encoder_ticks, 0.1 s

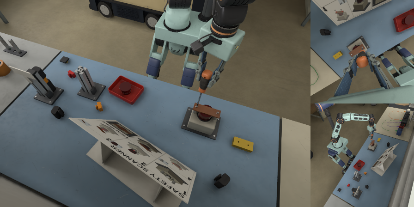R joints -21 23 9 78 -3 79 -132, 493 240 1106, 0 0 -100, -32 -95 0, 31. Torso joints 323. Base. Camera 922 234 1573, -49 -20 -84, -37 93 0
1808,2310,2148,2932,2010,2952,549,31,323,0,0,2048

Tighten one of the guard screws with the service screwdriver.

1815,2310,2159,2942,2005,2942,493,0,323,0,0,2048
